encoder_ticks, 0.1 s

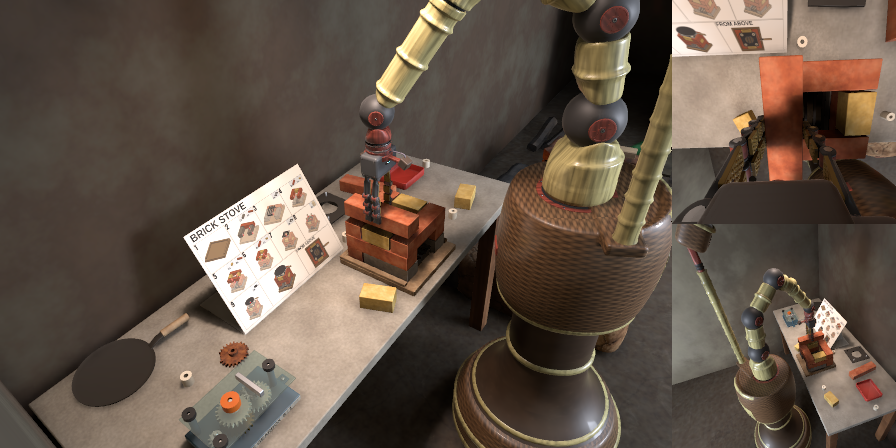R joints -4 7 38 101 0 34 30, 514 36 219, 0 0 -100, -44 -90 0, 54. Torso joints 256. Base. Camera 356 1072 949, 21 -78 -59, -98 -20 -9
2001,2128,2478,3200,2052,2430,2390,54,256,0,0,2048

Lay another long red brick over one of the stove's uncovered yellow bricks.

2002,2128,2477,3199,2051,2434,2389,40,257,0,0,2048
